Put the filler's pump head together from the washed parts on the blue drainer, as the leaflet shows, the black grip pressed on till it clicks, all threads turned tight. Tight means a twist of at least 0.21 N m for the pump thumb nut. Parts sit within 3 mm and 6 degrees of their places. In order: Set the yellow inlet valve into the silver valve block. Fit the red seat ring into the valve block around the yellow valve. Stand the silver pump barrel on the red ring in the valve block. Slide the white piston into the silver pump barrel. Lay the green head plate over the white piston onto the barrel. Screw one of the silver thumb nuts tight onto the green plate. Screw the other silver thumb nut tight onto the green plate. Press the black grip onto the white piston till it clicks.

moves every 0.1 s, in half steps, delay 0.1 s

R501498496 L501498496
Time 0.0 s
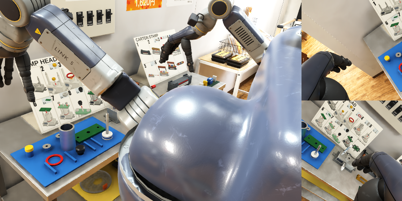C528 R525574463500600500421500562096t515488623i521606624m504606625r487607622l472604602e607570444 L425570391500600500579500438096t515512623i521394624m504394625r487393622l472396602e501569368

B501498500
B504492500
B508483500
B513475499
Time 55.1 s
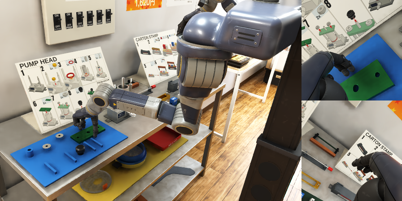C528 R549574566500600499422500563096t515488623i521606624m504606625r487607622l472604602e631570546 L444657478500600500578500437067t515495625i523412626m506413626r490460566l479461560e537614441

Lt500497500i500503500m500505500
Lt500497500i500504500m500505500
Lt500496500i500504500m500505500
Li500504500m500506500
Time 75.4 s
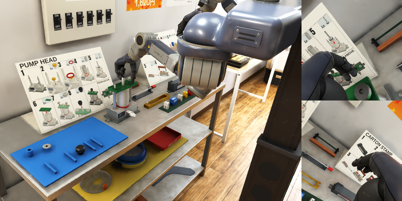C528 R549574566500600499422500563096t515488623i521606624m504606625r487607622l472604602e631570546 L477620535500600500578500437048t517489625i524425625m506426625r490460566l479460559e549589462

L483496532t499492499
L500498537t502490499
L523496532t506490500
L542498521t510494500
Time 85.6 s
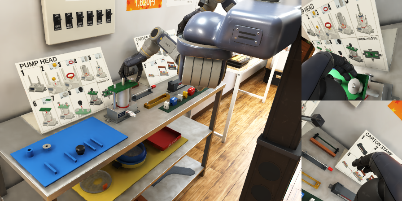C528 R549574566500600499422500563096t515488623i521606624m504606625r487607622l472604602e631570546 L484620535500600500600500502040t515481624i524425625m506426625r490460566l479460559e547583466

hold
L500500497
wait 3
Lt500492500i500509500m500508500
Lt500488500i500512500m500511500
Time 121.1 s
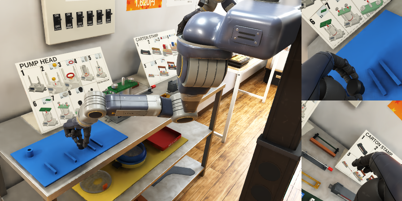C528 R549574566500600499422500563096t515488623i521606624m504606625r487607622l472604602e631570546 L446646451499600500572500431026t515474624i524433626m506432625r490460560l479460554e536606451

L530434577e532460537
L532436581e534462531
L532440581r500499498l500499499e534462525
L532442584e533462522
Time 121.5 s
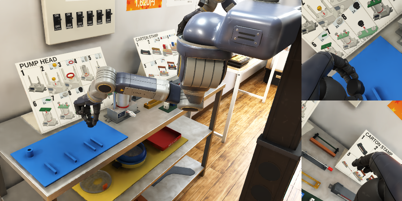C528 R549574566500600499422500563096t515488623i521606624m504606625r487607622l472604602e631570546 L451633467499600500572500430026t515474624i524433626m506432625r490459558l479460552e541600456

L534444585e532462521
L534446585r500499499l500499499e528462519
L534448588e527462518
L534448588e522462517
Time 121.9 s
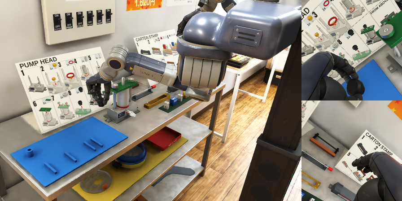C528 R549574566500600499422500563096t515488623i521606624m504606625r487607622l472604602e631570546 L459621486500600500572500431026t515474624i524433626m506432625r490458556l478459551e549591461

L537450588e519464514
L537452588e515466514
L538456586e510466513
L534464578e506470512
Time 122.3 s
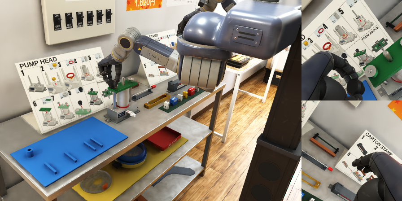C528 R549574566500600499422500563096t515488623i521606624m504606625r487607622l472604602e631570546 L467609509500600499572500431026t515474624i524433626m506432625r490458556l478458551e554581465

L531472568e503476510
L528482556e501484506
L522490541e499488504
L512496521
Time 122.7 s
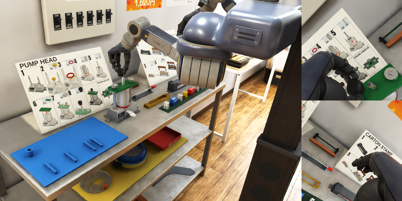C528 R549574566500600499422500563096t515488623i521606624m504606625r487607622l472604602e631570546 L473604522500600499572500431026t515474624i524433626m506432625r490458556l478458551e554578466

hold
hold
L501498496
hold
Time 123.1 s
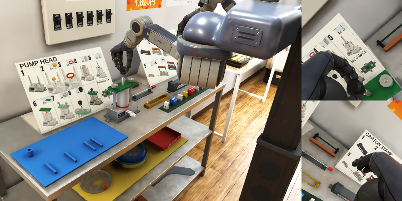C528 R549574566500600499422500563096t515488623i521606624m504606625r487607622l472604602e631570546 L475604526500600500572500431026t515474624i524433626m506432625r490458556l478458551e554577467

hold
L501498496
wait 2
L501514496t503478493i499512496m499510496r499499500
L501528496t504468488i498517495m499515494l501500501
L501520496t504466486i497518494m499516493
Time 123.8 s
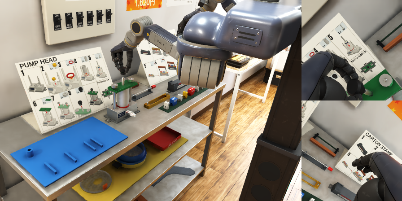C528 R549574566500600499422500563096t515488623i521606624m504606625r487607622l472604602e631570546 L475605525500600500572500430026t515474624i524433626m506432625r490458556l478458551e554578466

L500506497i497518494
L500504497
L502510497
L502512497
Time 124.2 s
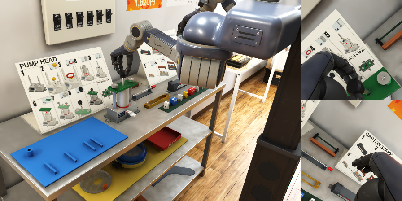C528 R549574566500600499422500563096t515488623i521606624m504606625r487607622l472604602e631570546 L475608525500600500572500430025t515473624i524433626m505432625r489457556l478458551e555580465

L500512497
L500512497
L500512497
L501516496
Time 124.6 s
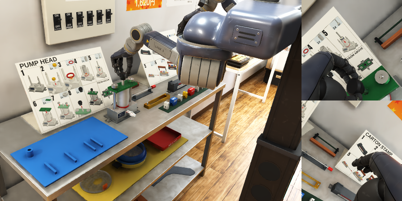C528 R549574566500600499422500563096t515488623i521606624m504606625r487607622l472604602e631570546 L475611525499600500572501430025t515473624i524433626m505433625r489457556l478458551e554581465

L501520496
L501524496
L500528497
hold
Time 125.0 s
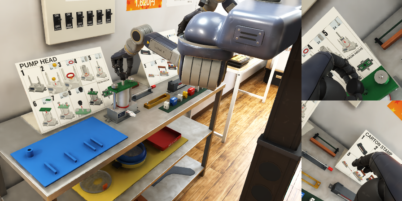C528 R549574566500600500422500563096t515488623i521606624m504606625r487607622l472604602e631570546 L475611526499600501572502431025t515473624i524434625m505433624r489457556l478458551e554582464

L499526494
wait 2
L499522494t501482496i498509498m500508498
L499518494t500499500i500500501m500501500
L499514494t500501500i500499500m500499500
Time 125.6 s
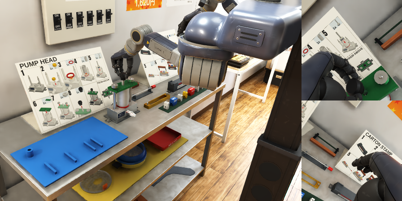C528 R549574566500600499422500563096t515488623i521606624m504606625r487607622l472604602e631570546 L475611526499600501572501431026t515474624i524434625m505433624r489457556l478458551e554582464

L501506496t501502500i500497500m500497500
L501494496t500503499i500496499m500496500
L502488494t500508499i500492499m500491500r500501502l500501501
L502486497t500515500i500485500m501484501r500502504l501503503
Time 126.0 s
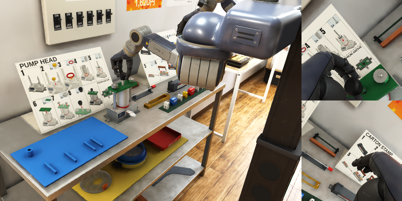C528 R549574566500600499422500563096t515488623i521606624m504606625r487607622l472604602e631570546 L475612525500600500572500430033t515477624i524430625m505429625r489457556l478458551e554582464

L501488498t500521500i500479500m501478500r500501503l500501503
L500486497t500524501i499475500m501474500r500501507l500502505e501486506
L498480496t500522499i499478499m500479500l500501504
L499462492m500487500l501501504
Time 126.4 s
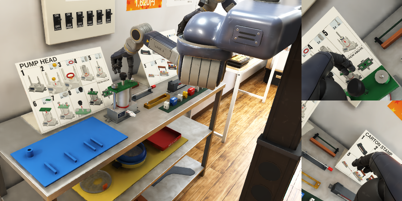C528 R549574566500600499422500563096t515488623i521606624m504606625r487607622l472604602e631570546 L475609525500600500572500430085t515503625i524404626m506402625r490459562l478460556e555580465

L498446483i500494499
L492446467r500500501l501500502
L485456446l500500501
L478470426e499488504
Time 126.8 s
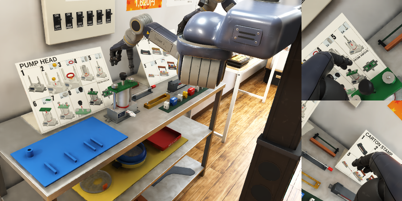C528 R549574566500600499422500563096t515488623i521606624m504606625r487607622l472604602e631570546 L474599520499600500572500431096t515512623i524395624m506394625r490459566l479461559e554576467

L475482416e496490505
L477488420
L480490430
L485492444
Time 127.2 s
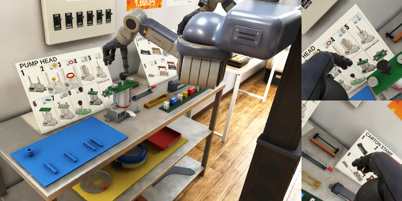C528 R549574566500600499422500563096t515488623i521606624m504606625r487607622l472604602e631570546 L469595505500600500572500430096t515512623i524395625m506394625r490459566l478461559e554575467

L488494459
L494498478
hold
hold
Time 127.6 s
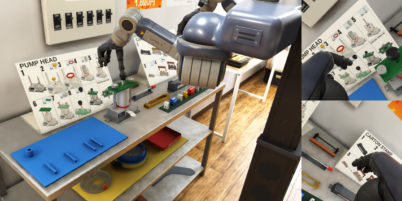C528 R549574566500600499422500563096t515488623i521606624m504606625r487607622l472604602e631570546 L467594497500600500572500430096t515512623i524395625m506394625r490459566l478461559e552575468

hold
hold
L501498496
hold
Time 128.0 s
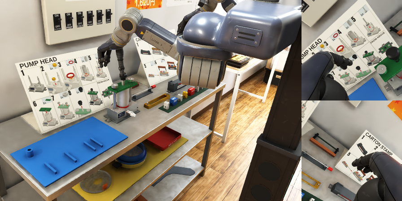C528 R549574566500600499422500563096t515488623i521606624m504606625r487607622l472604602e631570546 L467594497500600500572500430096t515512623i524395625m506394625r490459566l478461559e552575468

hold
hold
hold
hold
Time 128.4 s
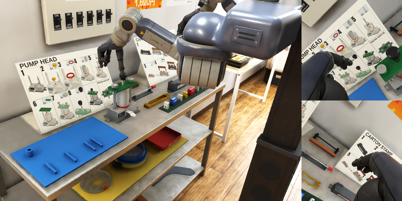C528 R549574566500600499422500563096t515488623i521606624m504606625r487607622l472604602e631570546 L467594497500600500572500430096t515512623i524395625m506394625r490459566l478461559e552575468

done
